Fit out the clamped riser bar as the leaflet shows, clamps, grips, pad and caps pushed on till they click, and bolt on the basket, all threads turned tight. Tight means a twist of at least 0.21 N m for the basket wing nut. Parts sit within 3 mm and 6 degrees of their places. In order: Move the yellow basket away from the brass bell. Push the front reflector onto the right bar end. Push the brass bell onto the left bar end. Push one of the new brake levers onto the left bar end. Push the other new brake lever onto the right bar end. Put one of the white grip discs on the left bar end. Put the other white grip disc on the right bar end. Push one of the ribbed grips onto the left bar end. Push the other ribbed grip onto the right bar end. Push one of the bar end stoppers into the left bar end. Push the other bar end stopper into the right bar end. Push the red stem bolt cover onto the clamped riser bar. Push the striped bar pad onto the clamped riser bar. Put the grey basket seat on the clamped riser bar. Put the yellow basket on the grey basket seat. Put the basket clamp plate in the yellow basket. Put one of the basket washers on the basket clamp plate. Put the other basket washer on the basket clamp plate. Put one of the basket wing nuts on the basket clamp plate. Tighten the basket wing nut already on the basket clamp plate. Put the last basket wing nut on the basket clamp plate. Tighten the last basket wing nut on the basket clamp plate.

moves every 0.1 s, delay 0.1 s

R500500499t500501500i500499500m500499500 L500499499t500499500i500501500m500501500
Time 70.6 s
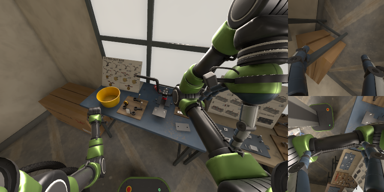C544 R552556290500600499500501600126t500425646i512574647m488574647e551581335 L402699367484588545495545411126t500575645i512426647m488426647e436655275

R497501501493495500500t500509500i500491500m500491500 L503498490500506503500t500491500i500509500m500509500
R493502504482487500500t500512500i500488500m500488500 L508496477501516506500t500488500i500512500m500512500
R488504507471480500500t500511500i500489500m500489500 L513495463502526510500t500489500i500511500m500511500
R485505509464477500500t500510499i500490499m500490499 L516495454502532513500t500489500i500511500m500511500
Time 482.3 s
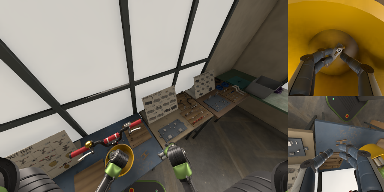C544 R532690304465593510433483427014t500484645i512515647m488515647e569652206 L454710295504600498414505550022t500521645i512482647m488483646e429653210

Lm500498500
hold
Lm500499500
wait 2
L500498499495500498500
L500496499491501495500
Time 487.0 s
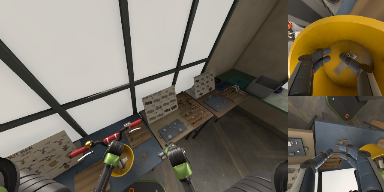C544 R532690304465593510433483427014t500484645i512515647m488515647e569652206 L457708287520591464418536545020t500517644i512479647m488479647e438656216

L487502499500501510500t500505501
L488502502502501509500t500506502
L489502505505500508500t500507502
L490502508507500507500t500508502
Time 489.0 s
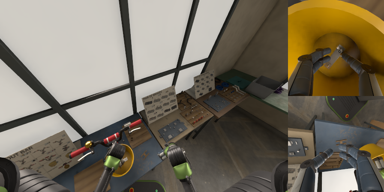C544 R532690304465593510433483427014t500484645i512515647m488515647e569652206 L454709294512597480416521550027t500523646i512479647m488479647e436656214

L512498496498500490500
L511498494495500491500
L509498491493500493500
L507499489492501495500t500497499
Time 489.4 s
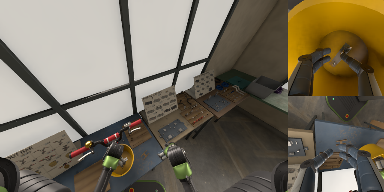C544 R532690304465593510433483427014t500484645i512515647m488515647e569652206 L458708293522595478419530550023t500519645i512479647m488479647e437655213

L504499487491501497500t500498499
L500500487490500500500t500499499
L497500487490500502500t500501500
L494500489491500505500t500502500
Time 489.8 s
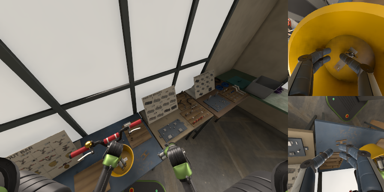C544 R532690304465593510433483427014t500484645i512515647m488515647e569652206 L459708289524592469420537547021t500517644i512479647m488479647e438656215

L492500491493500507500t500503501
L489501493495500509500t500503501
L488502495497500509500t500504501
L487502498500501510500t500505501
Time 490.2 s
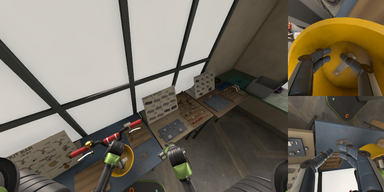C544 R532690304465593510433482427014t500484645i512515647m488515647e569652206 L457708287518591463417534545022t500518644i512479647m488479647e438657217

L487502501502501509500t500506502
L488503505505501509500t500507502
L490503508506500507500t500508502
L493503510508500505500t500508502
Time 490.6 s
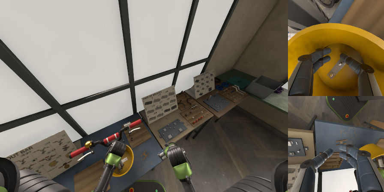C544 R532690304465593510433483427014t500484645i512515647m488515647e569652206 L453709287509593465415525546022t500518644i512479647m488479647e437657217

L496502512509500503500t500508502
L500501513510500500500
L503500512510500498500t500503501
L506499511509500495500
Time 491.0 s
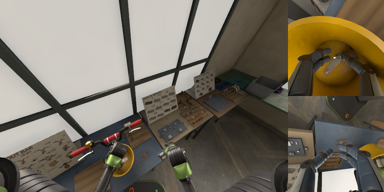C544 R532690304465593510433483427014t500484645i512515647m488515647e569652206 L452709291506596473414519548030t500526646i512479647m488479647e436656216

L508499509508501493500t500499500
L510499506505501491500t500498500
L512499503503501491500t500497499
L512498500500501490500t500496499
